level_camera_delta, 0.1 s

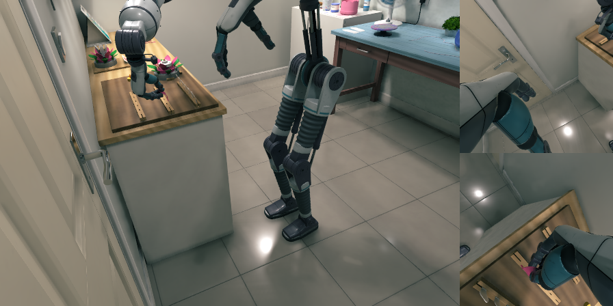R -326 481 1197, 41 61 68, -63 73 -27, 0, tips 21 48 153, 34 67 154, 9 65 155. L 26 250 822, 27 96 12, 87 -30 39, 119, tips 22 14 152, 30 -130 154, 6 -130 154. Base. Camera 1398, -4 56 83, 100 7 0

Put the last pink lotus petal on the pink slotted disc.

R500472501501500499500t501506498i500498499m499497498 L500500500 B500500500
